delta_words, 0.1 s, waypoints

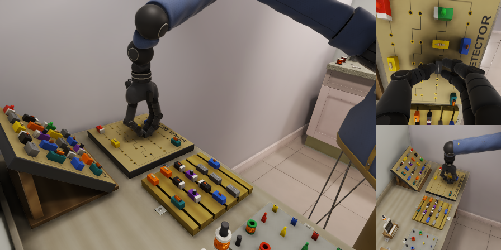R -124 430 752, 2 100 1, 73 -2 68, 10, tips 0 -16 175, 15 16 178, -15 16 178. Base. Camera 1261, 3 47 88, 100 -7 0

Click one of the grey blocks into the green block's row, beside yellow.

R up 2 tipaway 0 open 2t500498500i500502499m500502499 B500500500
